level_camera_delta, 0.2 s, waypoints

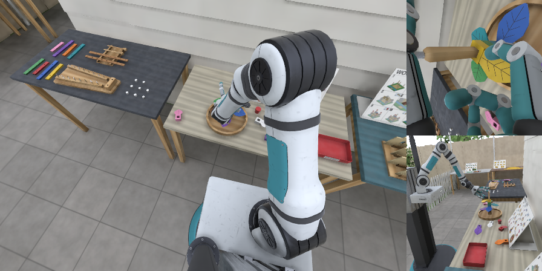R 136 701 588, 24 62 75, -71 64 -30, 93, tips 0 -106 138, 35 -12 147, -12 -17 93, -21 29 146, -97 -32 140. Camera 1649, 0 88 48, 100 0 0

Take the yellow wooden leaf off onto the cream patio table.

R501501501500500500499t500500500i500499500m500500500r500500500l500500500
